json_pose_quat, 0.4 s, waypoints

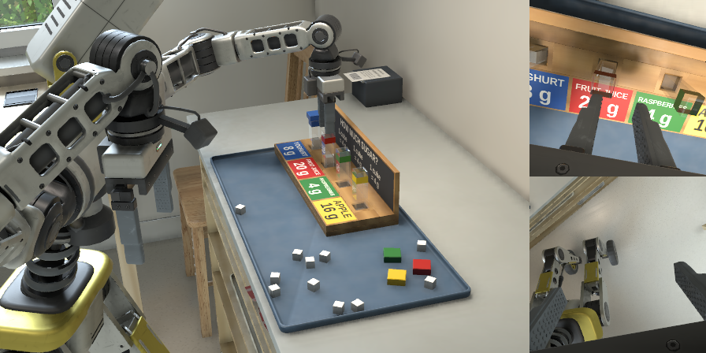R 260 -292 1177, 0 0 -100, 0 -100 0, 110. L 403 478 990, 0 0 -100, 38 -92 0, 32. Base. Camera 548 -1032 1624, -17 88 -45, 99 16 -6
{"right": {"position": [0.260, -0.292, 1.177], "rotation": [0.000, -1.000, 0.000, 0.000], "gripper": 0.110}, "left": {"position": [0.403, 0.478, 0.990], "rotation": [0.001, 0.981, 0.194, 0.001], "gripper": 0.032}, "base": [0.000, 0.000, 0.000]}

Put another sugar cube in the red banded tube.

{"left": {"position": [0.392, 0.333, 0.993], "rotation": [-0.001, 0.997, 0.074, 0.000]}}
